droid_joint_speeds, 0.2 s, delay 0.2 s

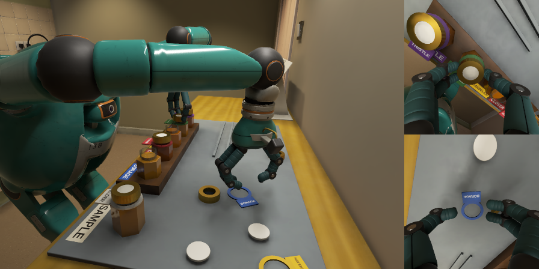R joints 122 51 -86 64 -77 90 2, 637 -178 54, -2 -1 -100, -81 -59 2, 45, tips 0 -32 130, 12 31 130, -12 31 131. L joints 129 63 -76 125 -69 88 49, 377 91 102, 0 1 -100, 74 -67 0, 40, tips 0 28 145, 12 -29 147, -12 -29 147. Torso joints 376. Base. Camera 664 -628 330, -26 90 -36, 96 29 2

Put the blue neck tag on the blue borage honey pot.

[0.00, 0.00, 0.00, 0.00, 0.00, 0.00, 0.00, 0.64, 0.000, 0.000, 0.000, 0.000, 0.000, 0.000, 0.000, 0.000, 0.000, -0.16, -0.04, 0.19, 0.01, -0.05, 0.11, -1.97, 0.81, 0.000, -0.006, 0.001, 0.000, 0.008, -0.006, 0.000, 0.007, -0.006, 0.000, 0.000, 0.000, 0.00]
